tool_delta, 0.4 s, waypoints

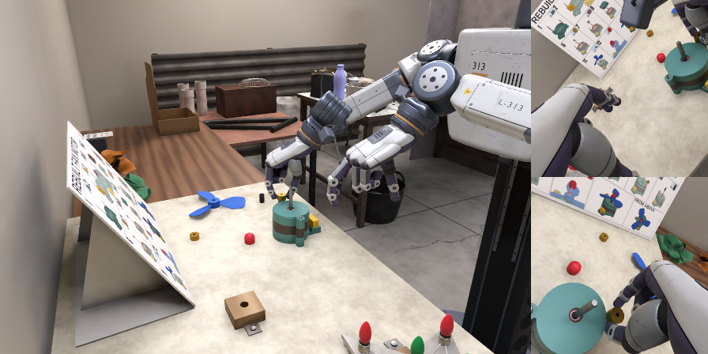R 30 378 812, -3 100 -1, -100 -3 3, 10, tips 14 29 124, 16 64 126, 6 44 68, -10 40 60, -22 40 54. L 176 301 628, 0 100 0, 100 0 7, 96, tips 15 11 123, 24 -104 125, 6 -104 125, -10 -40 66, -21 -39 60. Base. Camera 462, -1 38 92, 100 2 0

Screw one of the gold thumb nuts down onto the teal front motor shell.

R499500500500500402503t501497500i500503499m500500502r500500502l501500502 L500500499500500500499t500500500i500500500m500500500r500500500l500500500 B499500500
